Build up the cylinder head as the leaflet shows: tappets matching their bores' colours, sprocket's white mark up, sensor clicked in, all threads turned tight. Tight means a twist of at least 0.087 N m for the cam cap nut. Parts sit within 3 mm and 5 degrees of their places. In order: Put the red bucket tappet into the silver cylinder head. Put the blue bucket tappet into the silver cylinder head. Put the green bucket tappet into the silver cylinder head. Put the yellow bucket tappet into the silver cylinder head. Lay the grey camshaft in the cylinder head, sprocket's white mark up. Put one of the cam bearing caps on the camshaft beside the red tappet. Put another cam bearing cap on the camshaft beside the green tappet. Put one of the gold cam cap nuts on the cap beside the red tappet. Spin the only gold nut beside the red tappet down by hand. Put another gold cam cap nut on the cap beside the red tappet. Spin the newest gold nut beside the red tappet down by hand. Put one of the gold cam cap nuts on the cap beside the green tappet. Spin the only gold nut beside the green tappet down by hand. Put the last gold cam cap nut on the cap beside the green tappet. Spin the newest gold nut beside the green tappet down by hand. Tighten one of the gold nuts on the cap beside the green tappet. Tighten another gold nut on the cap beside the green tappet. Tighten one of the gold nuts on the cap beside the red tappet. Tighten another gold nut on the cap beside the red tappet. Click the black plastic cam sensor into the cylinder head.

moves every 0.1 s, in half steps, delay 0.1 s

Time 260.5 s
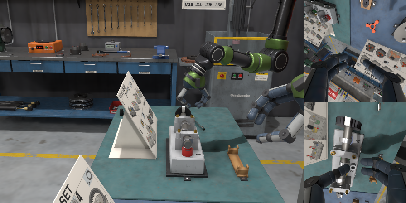C518 R543597530503600501597497524022t500481629i512519630m488519630e635554573 L555554383440572535497542409036t500527645i512474646m488474646e627550444

R499504504499500502500t500502501i500497501m500497501
R499504504t500501500i500499500m500499500
R501504506t500501500i500498500m500498500
R501506506m500499500
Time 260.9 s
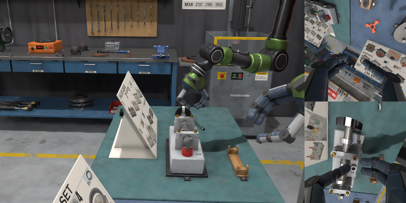C518 R542598530502600500597498524019t500482629i512517631m488518631e635554573 L555554383440572535497542409036t500527645i512474646m488474646e627550444

R499506504500500503500
R499506504
R500506503
R500506503t500500501
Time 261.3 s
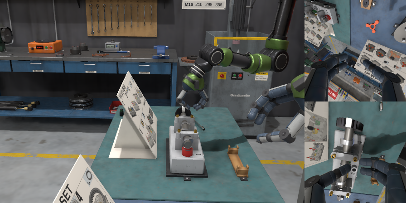C518 R542599531501600500597499524017t500482629i512517631m488517631e635554573 L555554383440572535497542409036t500527645i512474646m488474646e627550444

R499504504499500502500
R499504504
R501504506
R502504504
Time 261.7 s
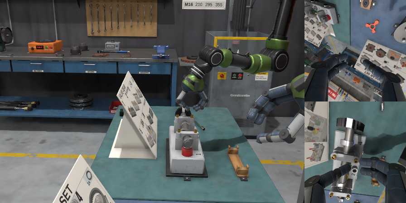C518 R541600531500600500597500524017t500482630i512517630m488517631e636554573 L555554383440572535497542409036t500527645i512474646m488474646e627550444

hold
hold
hold
R502510501
R502522501
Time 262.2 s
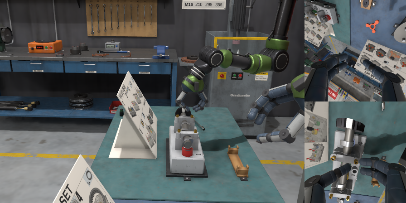C518 R541601532500600500597500524017t500482630i512517630m488517631e636554573 L555554383440572535497542409036t500527645i512474646m488474646e627550444

R502528501
R500526503
R502518504
hold
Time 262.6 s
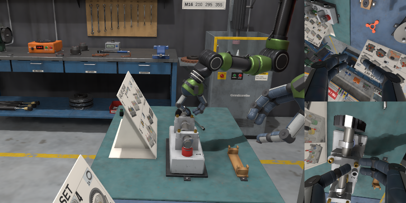C518 R541605532501600500597499524017t500482630i512517630m488517631e636554573 L555554383440572535497542409036t500527645i512474646m488474646e627550444

R503502502
hold
hold
Rt500505500i500495500m500495500
hold
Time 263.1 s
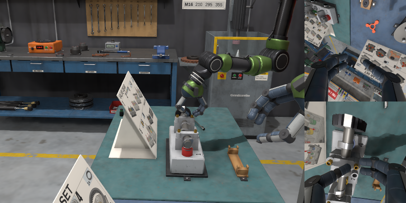C518 R541606532500600500597500524017t500482630i512517630m488517631e636554574 L555554383440572535497542409036t500527645i512474646m488474646e627550444

Rt500506500i500495500m500495500
Rt500506500i500495500m500495500
Rt500506500i500495500m500495500
Rt500506500i500495500m500500499
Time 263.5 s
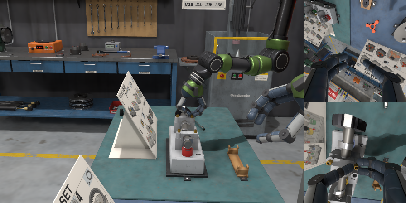C518 R541606532500600500597500524005t500490630i512511631m488512631e636554574 L555554383440572535497542409036t500527645i512474646m488474646e627550444

Rt500500499i500495500m500500499
Rt500504497i500499499m500496498
Rt500509493i500495496m500491496
Rt500514490i500492494m500487494
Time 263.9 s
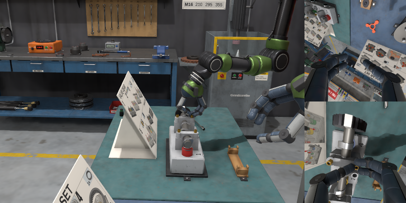C518 R541606532500600500597500524000t500492629i512506630m488512631e636554573 L555554383440572535497542409036t500527645i512474646m488474646e627550444

Rt500514490i500491494m500486492
Rm500485492
Ri500495497
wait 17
R503500502499516502500
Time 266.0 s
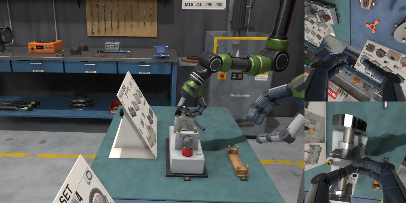C518 R541606532501600500597499524000t500494628i512501627m488512631e636554573 L555554383440572535497542409036t500527645i512474646m488474646e627550444

R503500502499532502500
R503500502500542503500
R504500501502546501500
R504500501500546500500
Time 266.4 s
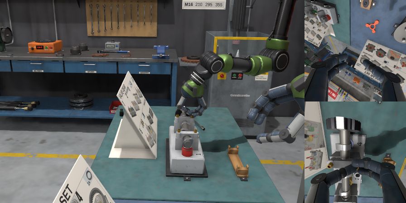C518 R541606532500600500600500506000t500494628i512501627m488512631e636554573 L555554383440572535497542409036t500527645i512474646m488474646e627550444

R504500501500544500500
R504500501500530500500
R504500501500516500500
Rt500513491m500484491
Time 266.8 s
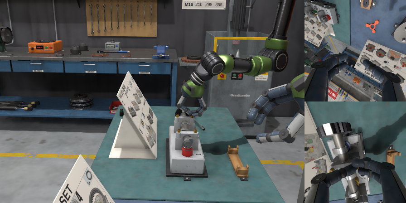C518 R542606532500600500599500484000t500494628i512501627m488512631e635554572 L555554383440572535497542409036t500527645i512474646m488474646e627550444

hold
hold
R504500501500510500500
R504500501500520500500
R504500501500528500500
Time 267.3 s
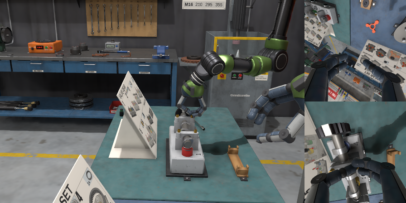C518 R542606532500600500598500481000t500494628i512501627m488512632e634554572 L555554383440572535497542409036t500527645i512474646m488474646e627550444

R504500501500528500500
R504500501500520500500
hold
hold
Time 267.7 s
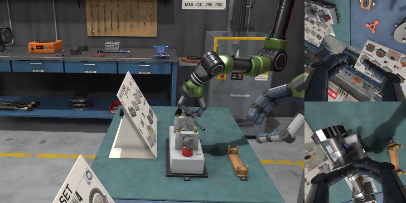C518 R542606532500600500594500466000t500494628i512501627m488512632e633553570 L555554383440572535497542409036t500527645i512474646m488474646e627550444

hold
Rt500510494i500496498m500488493
Rt500503498i500499499m500495498
Rt500499500i500501500m500501500
Rt500498500i500502500m500502500
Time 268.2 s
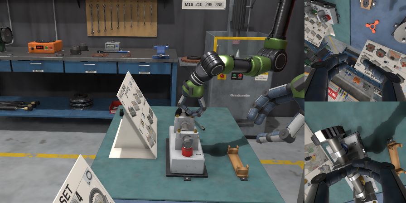C518 R542606532500600500594500465000t500494628i512502627m488512632e633553570 L555554383440572535497542409036t500527645i512474646m488474646e627550444

Rt500496500i500503500m500504500
Rt500495500i500504500m500506500
Rt500490501i500511501m500506499
Rt500490501i500511502m500502499
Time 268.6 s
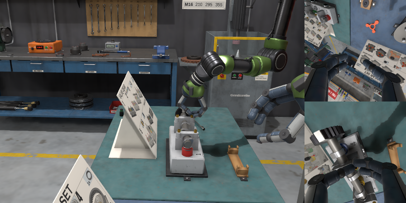C518 R542606532500600500594500465004t500490628i512505627m488516632e633553570 L555554383440572535497542409036t500527645i512474646m488474646e627550444

Rt500494501i500509502
Rt500498501i500505502m500498500
R502498501
Rm500499500
hold
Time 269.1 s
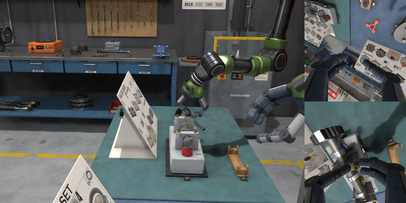C518 R542606532500600500594500465017t500482629i512516630m488517631e633553570 L555554383440572535497542409036t500527645i512474646m488474646e627550444

hold
R500496503
R493482502500494500500
R483466503500484500500
R468462503499464502500
R453468503499446502500
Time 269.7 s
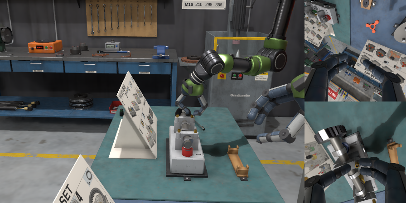C518 R541604532501600500595499468017t500482629i512516630m488517631e632553570 L555554383440572535497542409036t500527645i512474646m488474646e627550444

R446478505499436502500
R445486504500436500500
R452498504500448500500
R458506504499460502500
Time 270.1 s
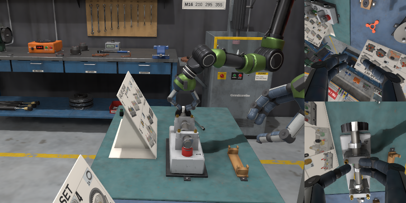C518 R532599532501600500600499502017t500482629i512516630m488517631e627552569 L555554383440572535497542409036t500527645i512474646m488474646e627550444

R475508504
R488504503499490502500
hold
hold
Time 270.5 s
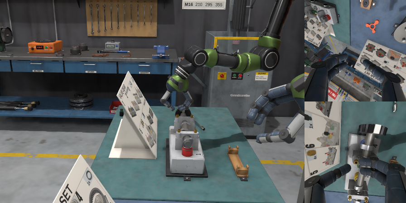C518 R526600532500600500598500520017t500482629i512516630m488517631e623551569 L555554383440572535497542409036t500527645i512474646m488474646e627550444

hold
R503510502
R503522502
R503530502
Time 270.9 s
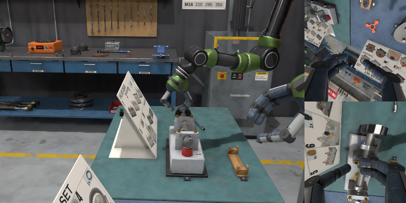C518 R526601532500600500598500520017t500482629i512516630m488517631e623551569 L555554383440572535497542409036t500527645i512474646m488474646e627550444

R503528502
R503518502
hold
hold
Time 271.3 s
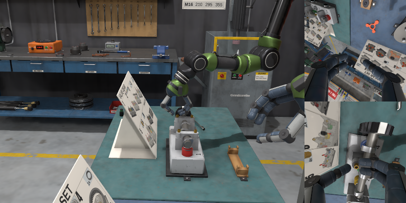C518 R526606533500600500598500520017t500482629i512516630m488517631e624552569 L555554383440572535497542409036t500527645i512474646m488474646e627550444

hold
Rt500504500i500496500m500496500
Rt500505500m500495500
Ri500496500m500495500
Rt500505500i500495500m500495500
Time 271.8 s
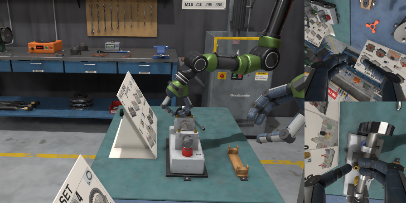C518 R526606533500600500598500520012t500485629i512514630m488514631e624552569 L555554383440572535497542409036t500527645i512474646m488474646e627550444

Rt500505500m500495500
Rt500505500i500495500m500500499
Rt500505500i500495500m500500499
R500500500t500499500i500495500
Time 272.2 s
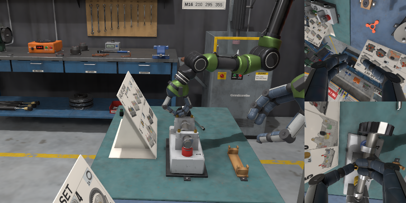C518 R527606533500600500598500520003t500490629i512509630m488511632e624552569 L555554383440572535497542409036t500527645i512474646m488474646e627550444

Rt500502498i500499499m500496498
Rt500502498m500495498
Rt500504498i500500499m500494498
Rm500494498
Rm500494498
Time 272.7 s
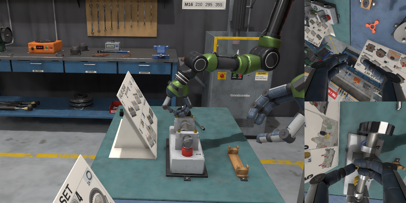C518 R526606532500600500598500520000t500493628i512506629m488512631e624552569 L555554383440572535497542409036t500527645i512474646m488474646e627550444

Rt500503498i500499499
Rt500504498i500498499m500493497
hold
Ri500498499m500492496
Rt500505497i500498499
hold
Rt500506496i500498498m500490495
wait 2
Rt500508496i500497499m500489495
hold
Rt500508495m500488494
Rt500509494i500496498m500487493
hold
Rt500510493i500495497m500486492
hold
Rt500511492m500485492
hold
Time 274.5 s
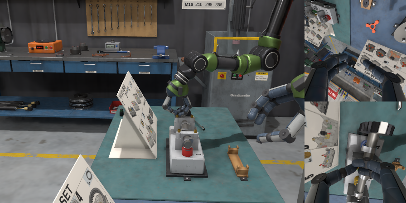C518 R526606532500600500598500520000t500494628i512501627m488512632e624552569 L555554383440572535497542409036t500527645i512474646m488474646e627550444

Rt500512491i500495496m500484491
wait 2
R503500502502516501500
R503500502502530501500
R503500502500542500500
R504500501499546502500
R504500501499546502500
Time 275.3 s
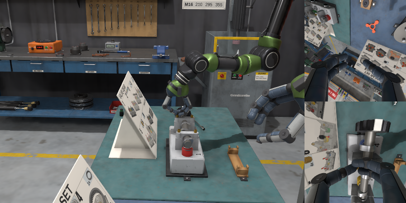C518 R526606533500600500600500506000t500494628i512501627m488512632e623551568 L555554383440572535497542409036t500527645i512474646m488474646e627550444

R504500501500544500500
R504500501500530500500
hold
hold
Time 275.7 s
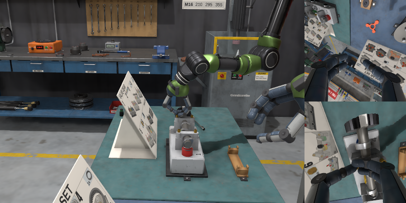C518 R527606533500600500598500481000t500494628i512501627m488512632e622551567 L555554383440572535497542409036t500527645i512474646m488474646e627550444

R502500501500502500500
hold
hold
R504500501500514500500
R504502501500524500500
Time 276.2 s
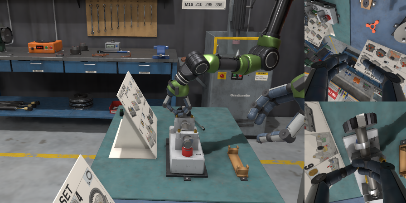C518 R527606533500600500598500479000t500494628i512501627m488512632e622551567 L555554383440572535497542409036t500527645i512474646m488474646e627550444

R504502501500522500500
hold
hold
R504502501500502500500
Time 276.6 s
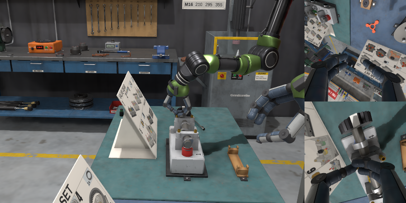C518 R527606533500600500595500468000t500494628i512501627m488512632e621551566 L555554383440572535497542409036t500527645i512474646m488474646e627550444

hold
hold
R504502501500512500500
R504502501500522500500
R504502501500520500500
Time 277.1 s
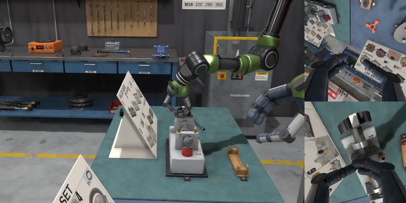C518 R527606533500600500594500466000t500494628i512501627m488512632e621551566 L555554383440572535497542409036t500527645i512474646m488474646e627550444

hold
hold
hold
R502498501t500513491i500494497m500483490
hold
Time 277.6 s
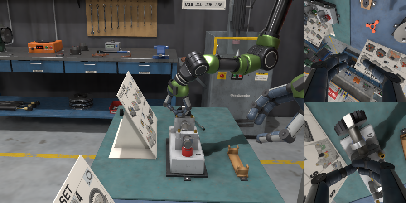C518 R527606533500600500591500459000t500494628i512501627m488512632e620550565 L555554383440572535497542409036t500527645i512474646m488474646e627550444

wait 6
Rt500512491i500496496m500484490
Rt500505496i500498498m500492496
Rt500499500i500501500m500500501
Rt500497500i500503500m500502500
Rt500496500i500504500m500503500
Rt500495500i500504500m500505500
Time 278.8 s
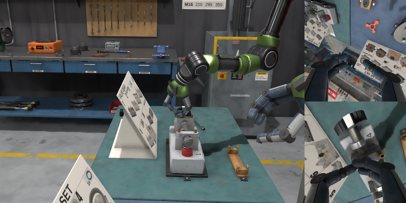C518 R527606533500600500591500458000t500493628i512502628m488512632e620550565 L555554383440572535497542409036t500527645i512474646m488474646e627550444

Rt500491501i500512502m500507499
Rt500492501i500512502m500503499
Ri500510502m500500499
hold
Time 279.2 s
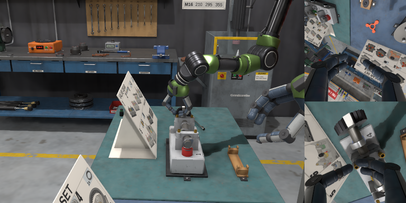C518 R527606533500600500591500458013t500485629i512511629m488518631e620550565 L555554383440572535497542409036t500527645i512474646m488474646e627550444

Rt500499501i500502501
hold
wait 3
R502490494500498500500
R503476482500494500500
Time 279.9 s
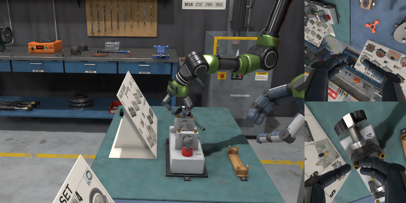C518 R527606533500600500591500458017t500482630i512516630m488517631e620550565 L555554383440572535497542409036t500527645i512474646m488474646e627550444

R501468458500478500500
R499470434500460500500
R496478418500444500500
R494484414500436500500
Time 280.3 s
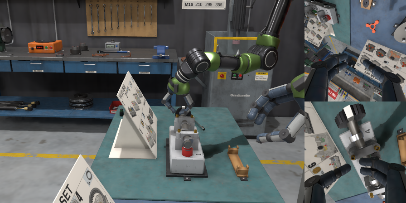C518 R527602526500600500595500469017t500482630i512516630m488517631e619550563 L555554383440572535497542409036t500527645i512474646m488474646e627550444

R495488416500432500500
R495492419499432502500
R495494419499436502500
R497494420497440500500
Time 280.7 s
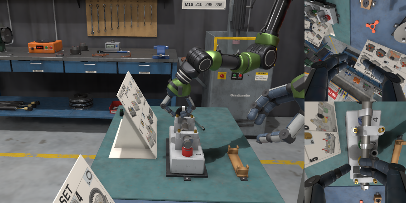C518 R526599511500600501600500508017t500482630i512516630m488517631e616548559 L555554383440572535497542409036t500527645i512474646m488474646e627550444

R497500426497450500500
R498506439497462500500
R499510457499478502500
R501506478
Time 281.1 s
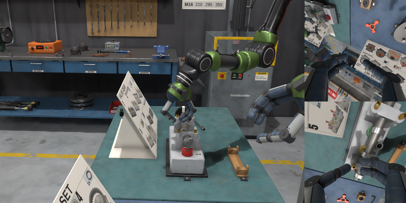C518 R525600498500600500592500539017t500482630i512516630m488517631e612545554 L555554383440572535497542409036t500527645i512474646m488474646e627550444

R502502494500496500500
hold
R502498504
hold
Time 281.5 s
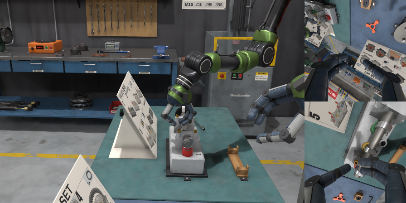C518 R525601495500600501590500544017t500482630i512516630m488517631e611544553 L555554383440572535497542409036t500527645i512474646m488474646e627550444

R500506503
R502516501
R503526502
R502528501
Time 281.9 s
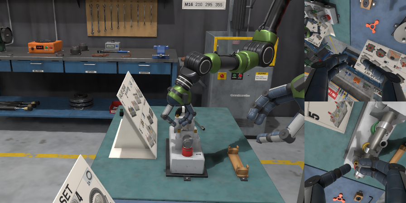C518 R525602495500600501590500544017t500482630i512516630m488517631e611544553 L555554383440572535497542409036t500527645i512474646m488474646e627550444

R503522502
hold
hold
hold
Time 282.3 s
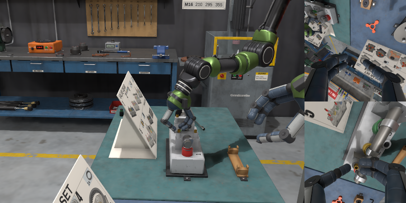C518 R525606495500600500590500544017t500482630i512516630m488517631e611544553 L555554383440572535497542409036t500527645i512474646m488474646e627550444

Rt500501500i500499500m500499500
Rt500505500i500495500m500494500
R500500503
Rt500505500i500495500m500494500
Rt500505500i500495500m500494500
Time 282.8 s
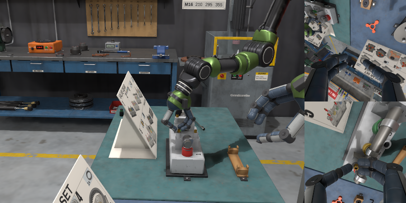C518 R525606495500600500590500544009t500486630i512513630m488512631e611544553 L555554383440572535497542409036t500527645i512474646m488474646e627550444

Rt500505500i500495500m500499499
Rt500505500i500495500
Rt500500499i500495500
Rt500503498i500498499m500495498
